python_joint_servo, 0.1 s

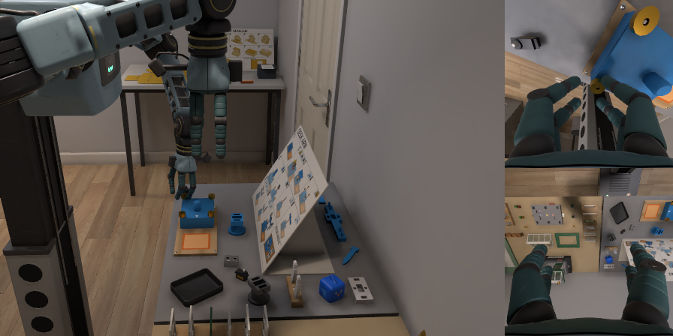R joints 1 96 18 128 -73 101 130, 344 -336 1292, 0 0 -100, 0 100 0, 112, tips 19 -66 131, 19 66 131, -19 66 131, -19 -66 131. L joints 42 63 -103 111 -127 51 -2, 234 246 869, -15 -8 -99, 45 -89 0, 27, tips 19 24 132, 19 -19 131, -19 -19 131, -19 20 131. Torso joints 919. Base. Camera 361 -1054 1572, 7 90 -43, 100 -7 2
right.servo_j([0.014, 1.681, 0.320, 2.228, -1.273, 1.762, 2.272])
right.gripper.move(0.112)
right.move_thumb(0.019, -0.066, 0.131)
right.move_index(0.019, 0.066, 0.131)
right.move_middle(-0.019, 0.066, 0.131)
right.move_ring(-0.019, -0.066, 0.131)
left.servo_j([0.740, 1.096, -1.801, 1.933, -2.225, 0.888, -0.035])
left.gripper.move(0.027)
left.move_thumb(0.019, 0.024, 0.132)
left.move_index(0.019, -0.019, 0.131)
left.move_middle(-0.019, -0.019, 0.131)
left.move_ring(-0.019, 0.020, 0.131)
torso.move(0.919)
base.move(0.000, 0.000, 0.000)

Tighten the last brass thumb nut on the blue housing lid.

right.servo_j([0.022, 1.671, 0.320, 2.234, -1.276, 1.771, 2.279])
left.servo_j([0.694, 1.060, -1.801, 1.979, -2.314, 0.914, 0.106])
left.gripper.move(0.023)
left.move_thumb(0.018, 0.020, 0.131)
left.move_ring(-0.019, 0.019, 0.131)
